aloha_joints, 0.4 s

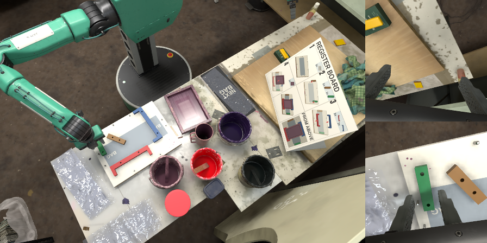R joints -16 100 3 111 95 -74 25, 450 -529 75, 0 1 -100, 6 100 1, 39. L joints 93 96 -80 116 72 -92 64, 452 609 209, 28 31 -91, -73 68 1, 110. Torso joints 459. Base. Camera 895 -392 1056, -29 22 -93, 59 81 1
[1.625, 1.684, -1.397, 2.027, 1.264, -1.601, 1.124, 1.00, -0.274, 1.742, 0.053, 1.932, 1.655, -1.297, 0.441, 0.35, 0.459, 0.000, 0.000, 0.000]

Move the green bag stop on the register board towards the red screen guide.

[1.626, 1.684, -1.396, 2.027, 1.265, -1.603, 1.123, 1.00, -0.292, 1.740, 0.057, 1.929, 1.649, -1.285, 0.440, 0.35, 0.459, 0.000, 0.000, 0.000]
